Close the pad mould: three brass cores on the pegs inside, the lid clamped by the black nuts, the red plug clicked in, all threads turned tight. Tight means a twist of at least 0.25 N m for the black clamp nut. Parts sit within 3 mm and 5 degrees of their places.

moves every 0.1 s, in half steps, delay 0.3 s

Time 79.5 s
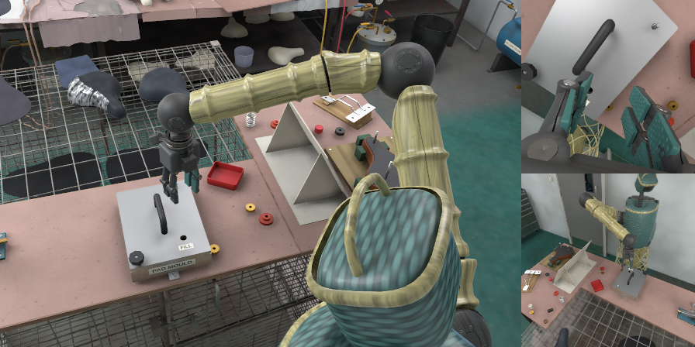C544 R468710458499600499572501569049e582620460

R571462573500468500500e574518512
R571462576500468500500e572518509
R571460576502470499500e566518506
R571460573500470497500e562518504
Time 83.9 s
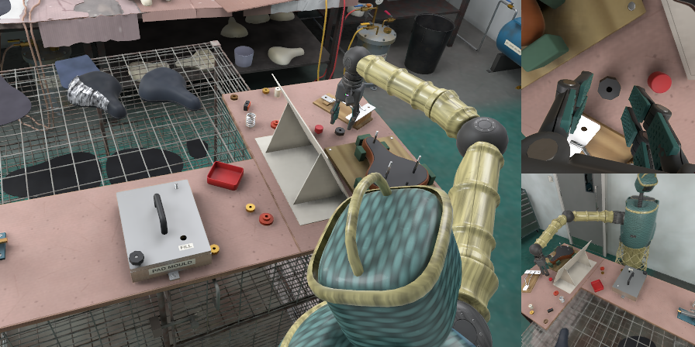C544 R587740578500600500410500544049e648673474

R498514501500512500500
R500526503500526500500
R500534503500532500500
R498534501501532502500e501518504
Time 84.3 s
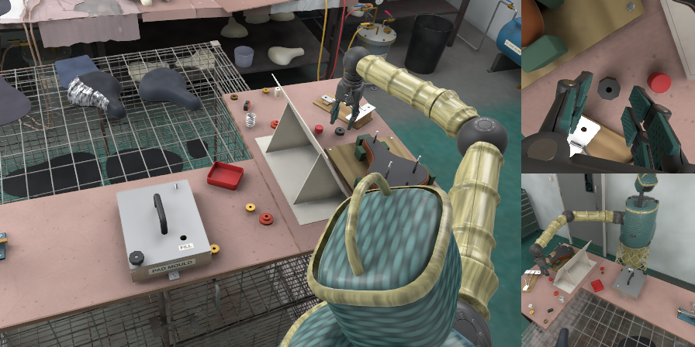C544 R587741578500600500411500545049e648673474

R497528500501528502500
R499522498500522500500
R499510498
hold
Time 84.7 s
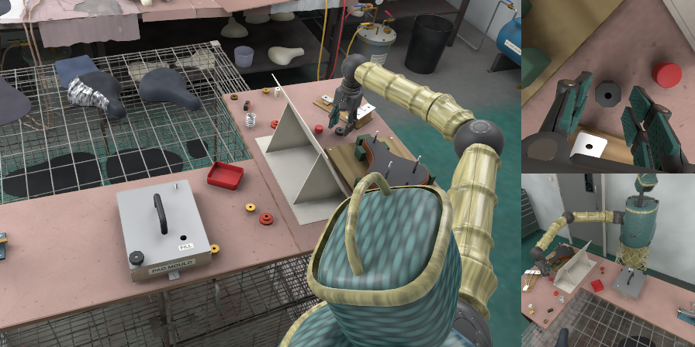C544 R587749578500600500425500566049e647676475

hold
R499498498500500500473
hold
hold
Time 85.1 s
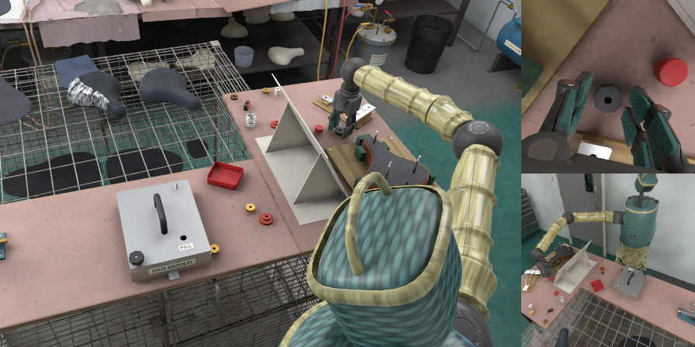C544 R587750578500600500428500570049e647676475

hold
R499494498
R496472495
R489446491500496500500
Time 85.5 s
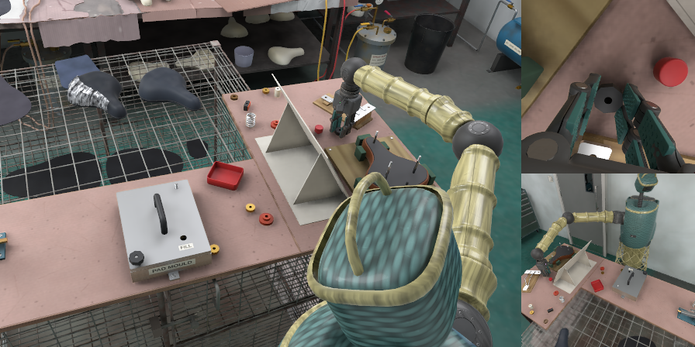C544 R587750578500600500428500570031e647676475

R474420480500486500500
R461408470500478500500e499468496
R451404465500474500500e498468494
R449408462500472500500e492464497
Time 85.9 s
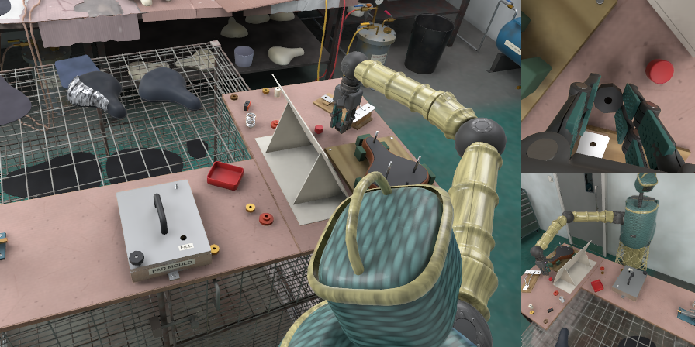C544 R584740576500600500425500566031e647672474

R445408461500470500500e488460495
R442410458499472498500e485462495
R441412456499472498500e480462496
R438412456498472501500e479464497
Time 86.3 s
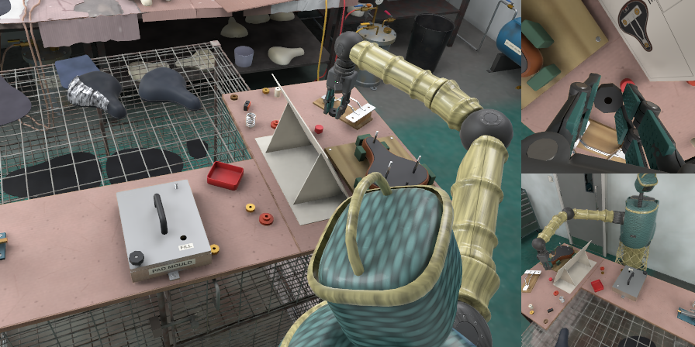C544 R575722570500600501414500552031e647666473

R438416456498472501500e476466497
R437416454500472500500e472464498
R434420454500472500500e469464498
R432420453500472500500e465464499
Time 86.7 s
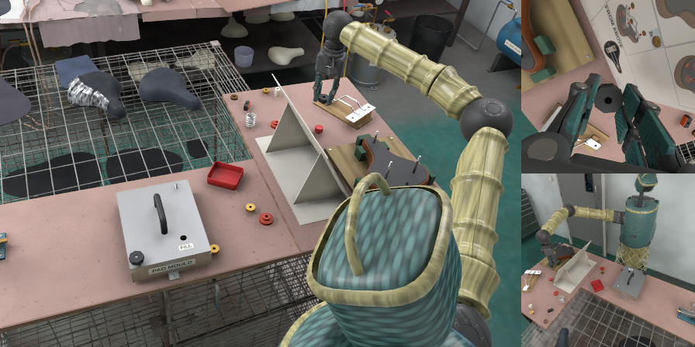C544 R560701559500600500404500529031e642656472

R430426453499472498500
R424432452498472501500
R417448447498472501500
R410464443500470500500e452480502
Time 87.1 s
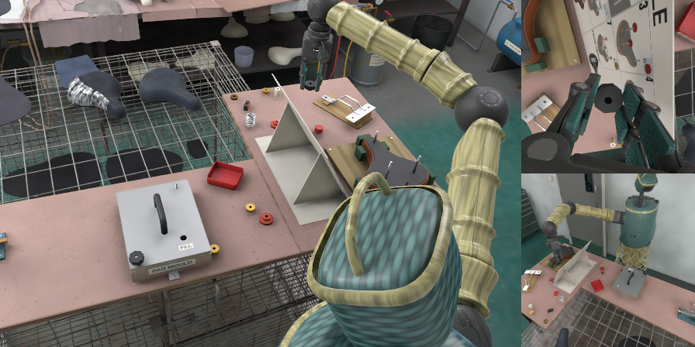C544 R545684549500600500400500508031e634648471

R406490441500472500500e453492507
R408514440500472500500e457498508
R411528437500472500500e460502509
R415534439498472501500e460506509
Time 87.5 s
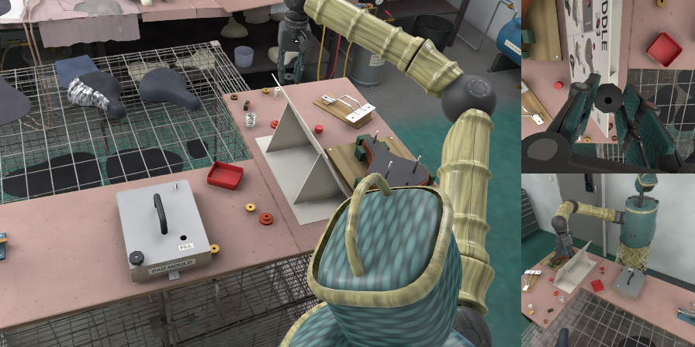C544 R529676539500600500401500489031e627643471

R415542439498472501500e458508510
R415546439498472501500e454510511
R418548439500472500500e455512510
R419550438501472502500e453514509
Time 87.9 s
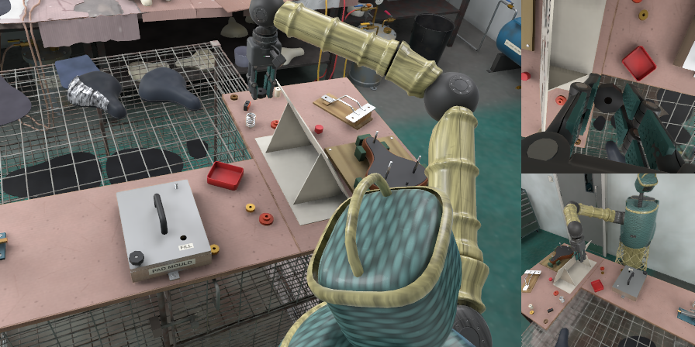C544 R507684524500600500406500465031e615643473

R422550441498472501500e451516508
R422552441498472501500e444518509
R422554441500472500500e443518507
R421558439501472502500e441518506
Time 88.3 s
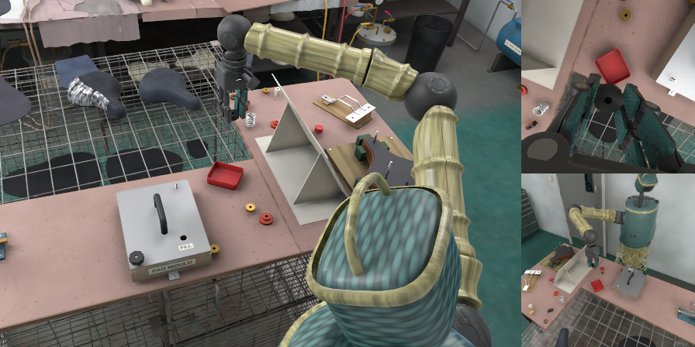C544 R491693512500600500414501448031e607645475

R422558441500472503500e439522506
R426560442498472501500e439528506
R434562449500474500500e442528503
R442562455500476500500e449528502
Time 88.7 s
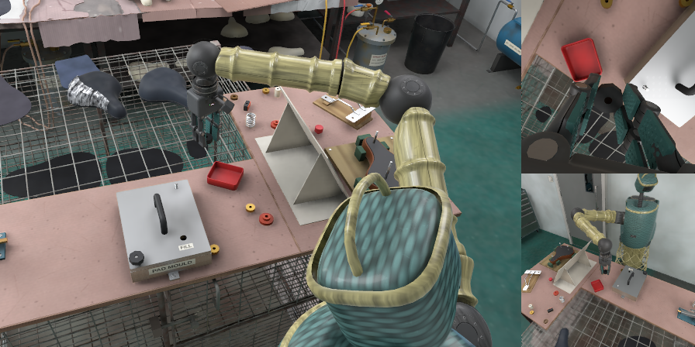C544 R472707498500600500429500429031e590650477

R454554466498480501500
R468548475500484503500
R483538486501490502500
R492526494500494500500
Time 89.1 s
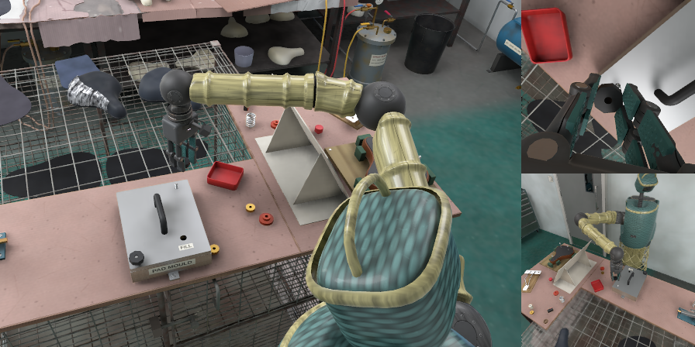C544 R459720488500600500443500418031e579656478

R497510497
hold
hold
R498514501
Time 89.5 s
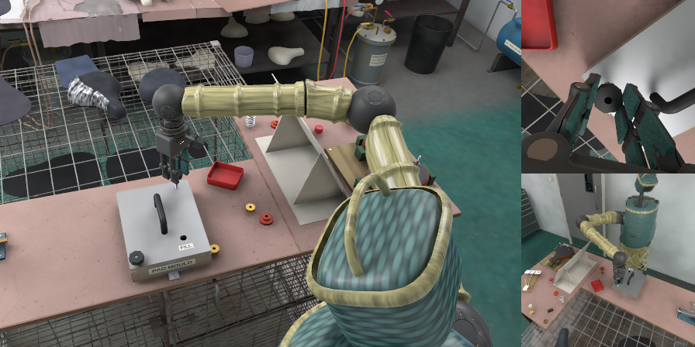C544 R457727486500600500448500415031e576659478

R498530501e497520505
R498530501
R500522500
R500520500
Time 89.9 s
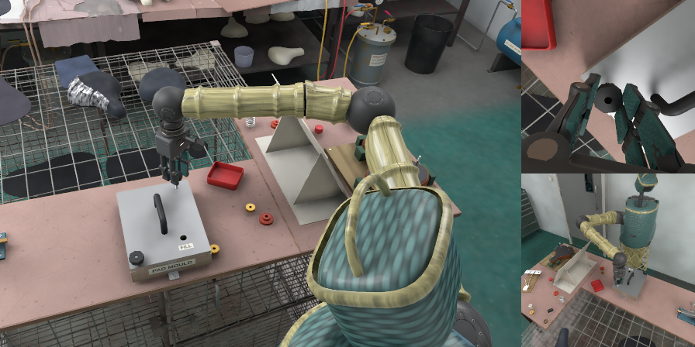C544 R456729486500600500448500415031e576659478

R500522500
R500516500
hold
hold
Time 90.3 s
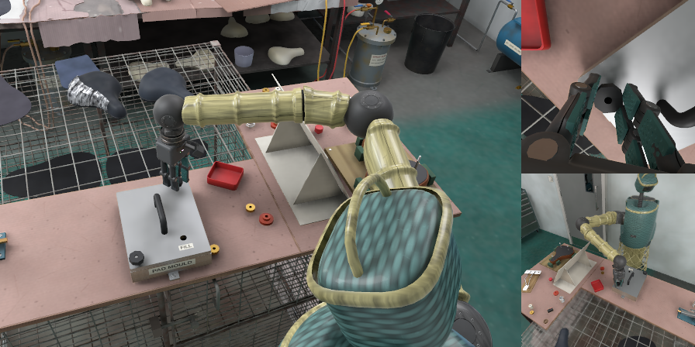C544 R456735486500600500448500415031e576663479

R500502500500544500500e499494498
R500502500500590500500e499486496
R500502500500606500500
R500502500500604500500e496478493
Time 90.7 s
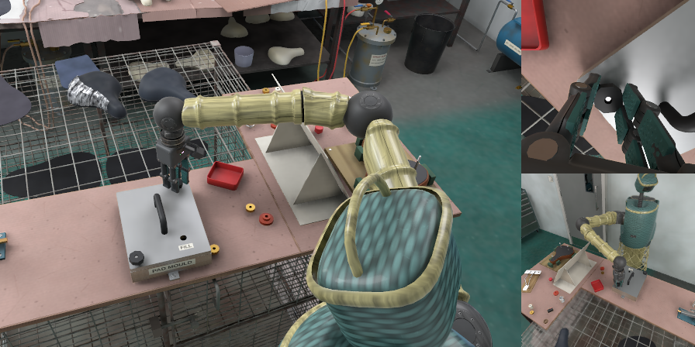C544 R456735486500600500445500417031e575663479

R500502500500604500500e496478493
R500502500500606500500e493478492
R500502500500606500500
R500500500500606500500e494474490
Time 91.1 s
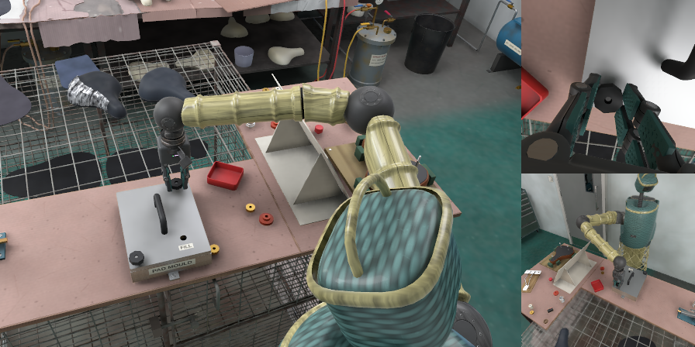C544 R456735486500600500400500490031e575657477

R500500500502604499500
R500500500500606500500e491470487
R497500500500606500500e491472487
R497500500500606500500e488472486
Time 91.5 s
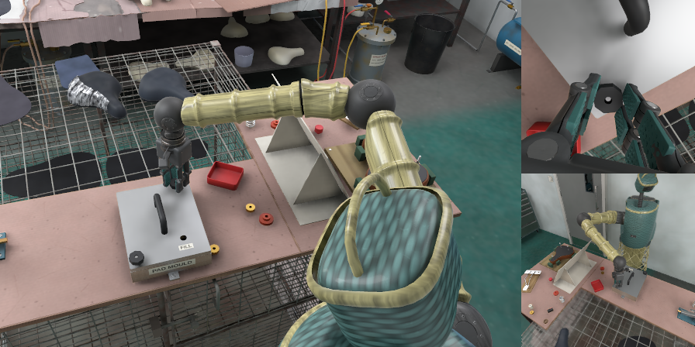C544 R457735486500600500424500565031e573651475

R498500501500606500500
R498500501500606500500e487468482
R498500501500604500500
R498500501500604500500e484468479
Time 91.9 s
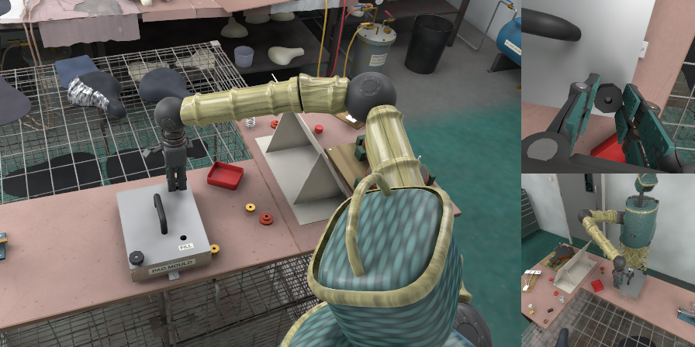C544 R457736486500600500484500599031e572646472

R498498501500606500500
R498498501500606500500e482464476
R498498501500604500500
R498498501500606500500e478464472
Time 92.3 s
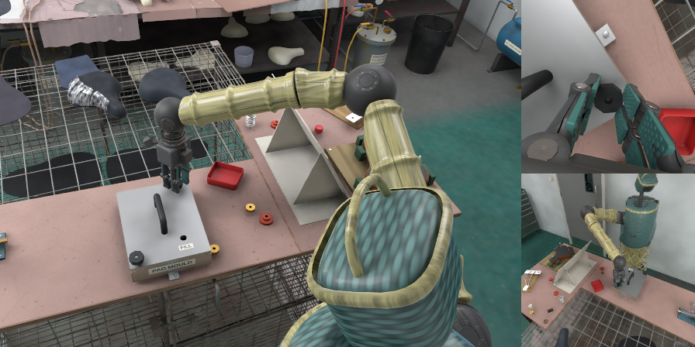C544 R457736486500600500559500581031e569639468

R498498501500606500500
R498498501500606500500e474462467
R498498501500604500500
R498498501500606500500e470462460
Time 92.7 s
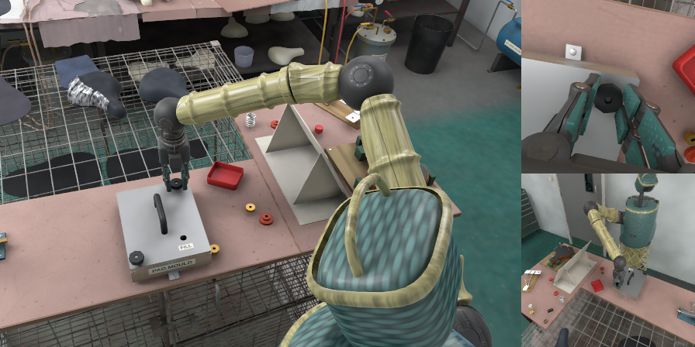C544 R457736486500600500600500503031e563628460

R498496501500606500500
R498496501500604500500e466464455
R498496501502604499500e463466455
R498496501502606499500
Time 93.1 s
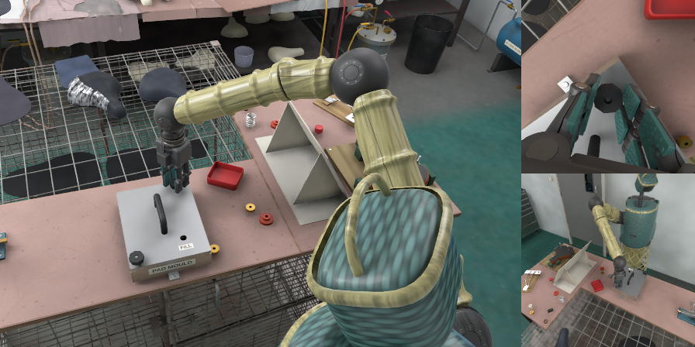C544 R456736486500600499572500431031e556620452

R498496501500606500500e456470446
R498496501500598500500e460476450
R498496501500562500500
hold
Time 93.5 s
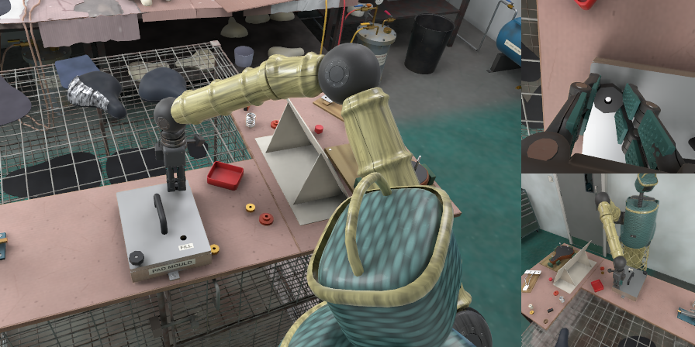C544 R457736486500600500501500400031e548614442

hold
R498496501500500500500
hold
R498496501500498500515
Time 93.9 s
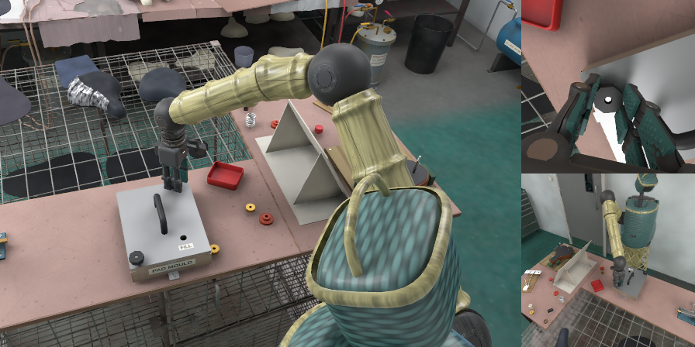C544 R457736486500600500474500404031e544612438

hold
hold
hold
R499498498500492500500
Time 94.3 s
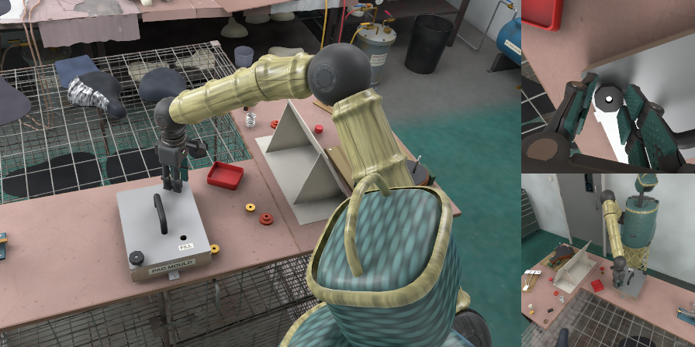C544 R456736487500600500473500404046e544612438

R499500498502454499500e521510524
R500500500502412499500
R503502500500394500500e544530554
R502500499500390500500
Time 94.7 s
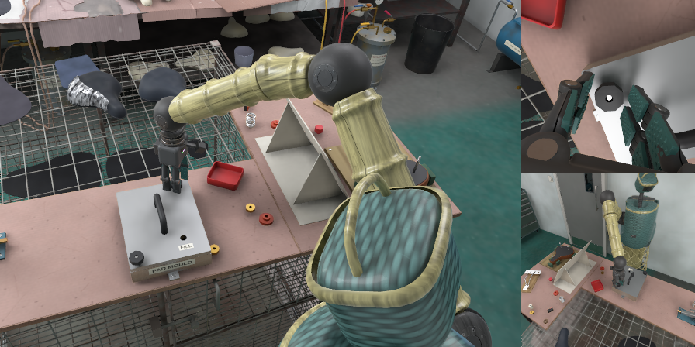C544 R456735486500600500488500401046e546613440

R500500500500390500500e542536551
R499500498499392498500
R500502500499392498500e536542548
R500500500500388500500
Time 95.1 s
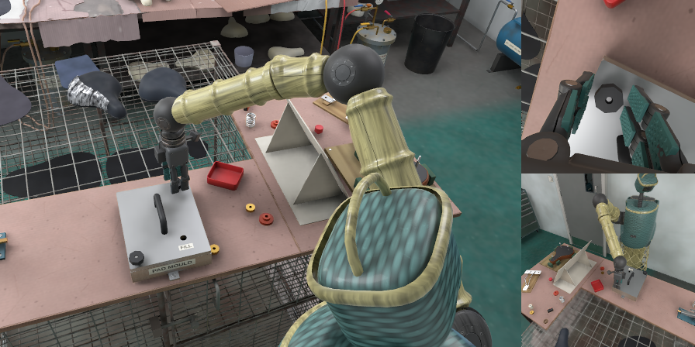C544 R456735486500600501557500418046e553617448

R501500502500388500500e533542541
R502500499500390500500
R499502498500392500500e525542534
R499502498500392500500
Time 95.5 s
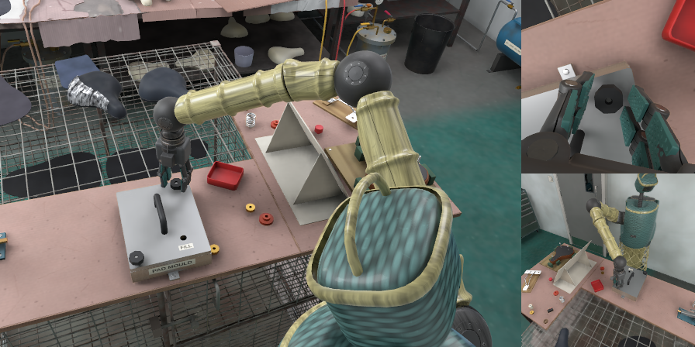C544 R456735486500600500600500498046e563628460

R500500500500390500500e521542530
R502500499500390500500
R502502499500392500500e517540525
R499500498500392500500
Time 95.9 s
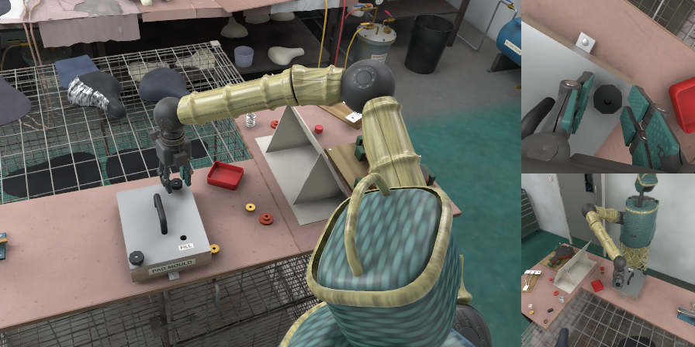C544 R456735486500600500569500572046e568637467

R499500498499394498500e510536521
R500500500500396500500
R500502500500396500500e512534516
R499500498500394500500
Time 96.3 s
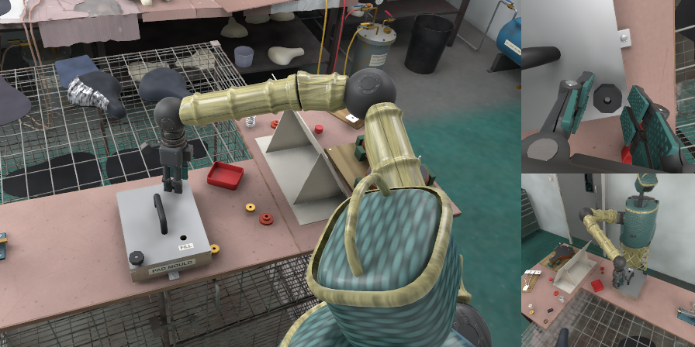C544 R456735486500600500504500600046e571643471

R500500500500394500500e509530513
R500500500500396500500e509530513
R502502499500396500500e508530512
R499500498500396500500
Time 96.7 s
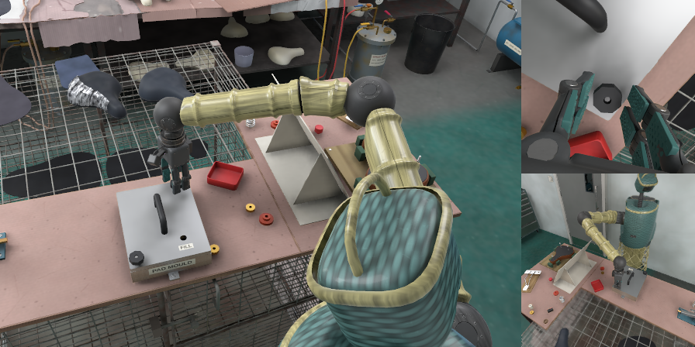C544 R456735487500600500425500566046e573652475

R499500498500396500500e506526510
R500498500500394500500
R502502499500394500500e506528510
R500500500500396500500
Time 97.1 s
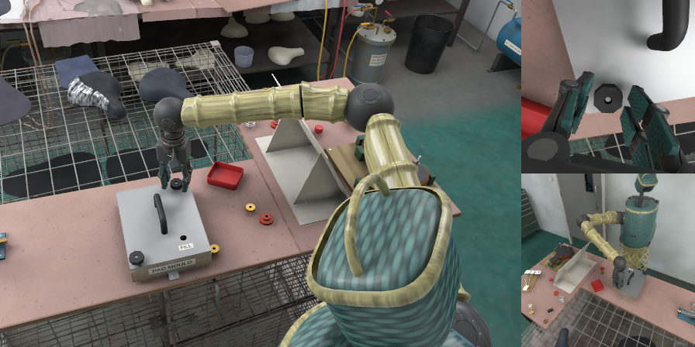C544 R456735486500600500400500493046e575657477

R499500498500396500500e504524507
R499498498500398500500
R499500498500408500500e502522506
R500500500500446500500
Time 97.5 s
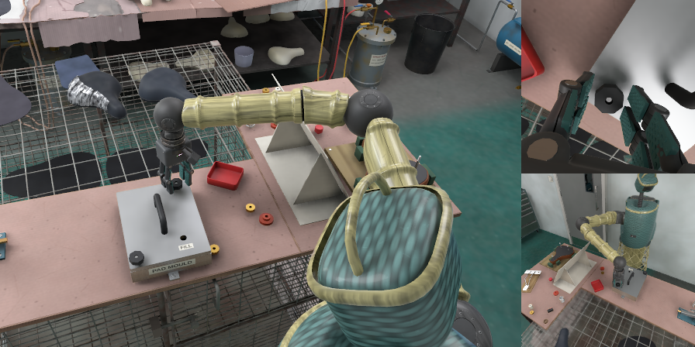C544 R456735486500600500436500423046e576663479

hold
hold
R499500498500500500476
R499500498
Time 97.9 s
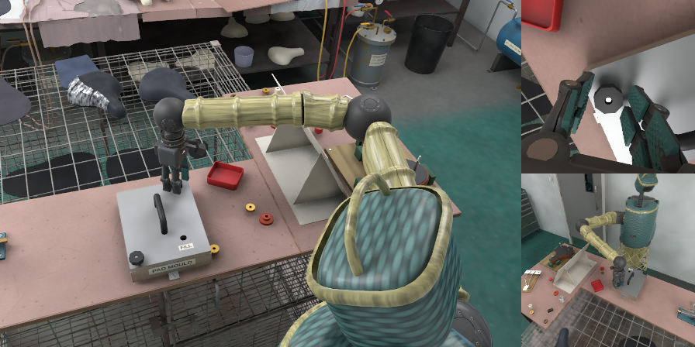C544 R456736487500600500474500403046e576666480

hold
hold
hold
R500500500500528500500
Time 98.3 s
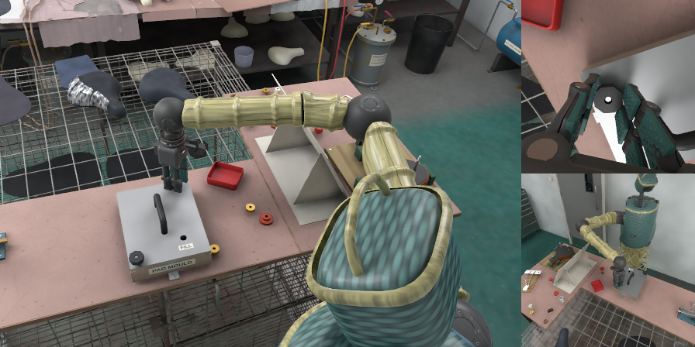C544 R456736486500600500474500403032e576665480

R500500500500568500500e499486496
R500498500500592500500
R500498500500602500500e498480494
R500498500500604500500
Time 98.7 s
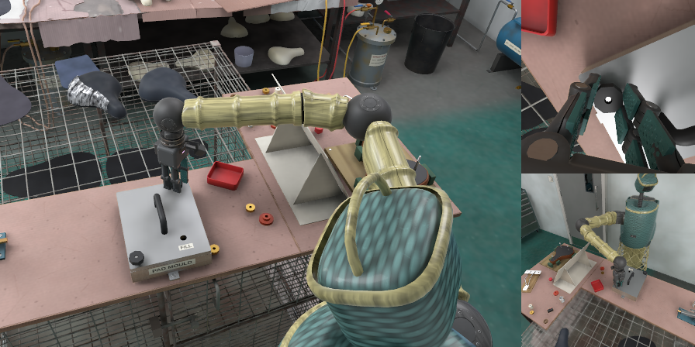C544 R456736486500600500452500412031e576664479

R500498500500606500500e499478493
R500498500500604500500
R500498500500604500500e498476491
R499498498500606500500e496478493
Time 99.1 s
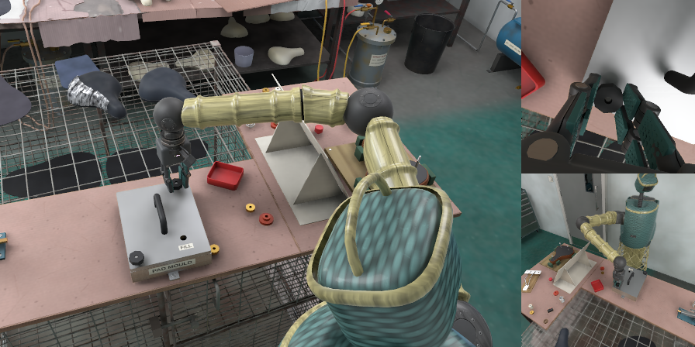C544 R456736486500600500404500472031e575659478

R499498498500604500500
R499498498500606500500e492470488
R499498498500606500500e492474488
R497498500500604500500
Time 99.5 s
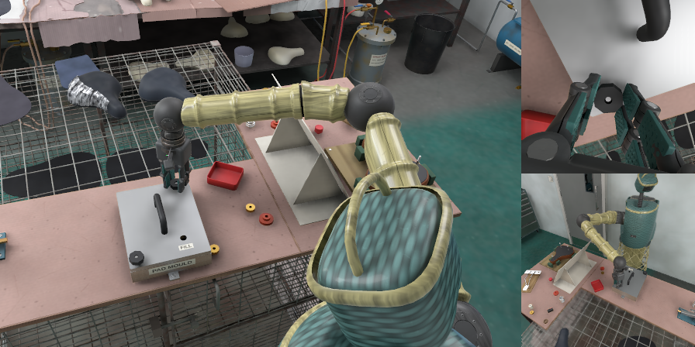C544 R457736486500600500413500549031e574653476

R497498500500606500500e490470485
R497496500502606499500
R498496501500604500500e487466482
R498496501500606500500e487468482
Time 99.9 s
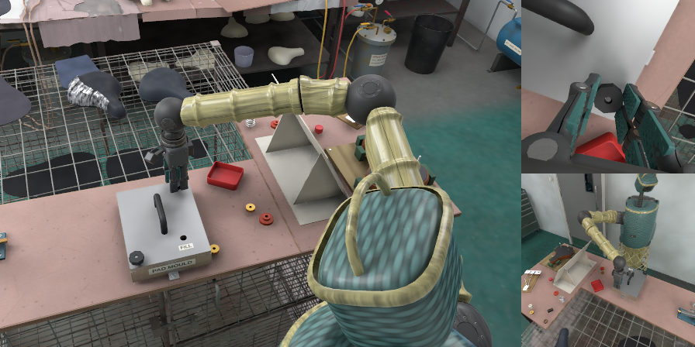C544 R457736486500600500465500594031e573649474

R498496501500606500500e486466481
R498496501500608500500e483464478
R497496503500610500500
R497496503500612500500e478460472
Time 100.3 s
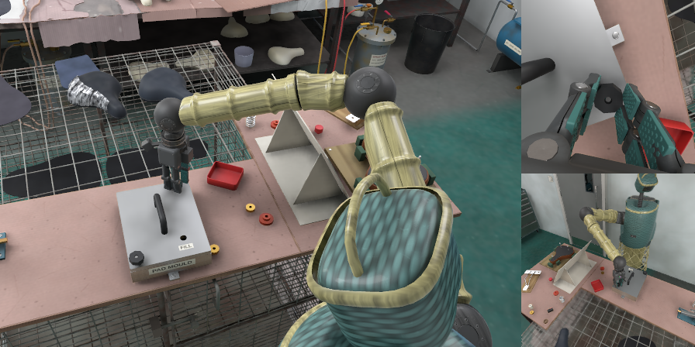C544 R457736486500600500543500590031e570642470

R497496503500610500500e479462470
R498494501502610499500e477460467
R498494501502610499500
R498494501502612499500e469456458
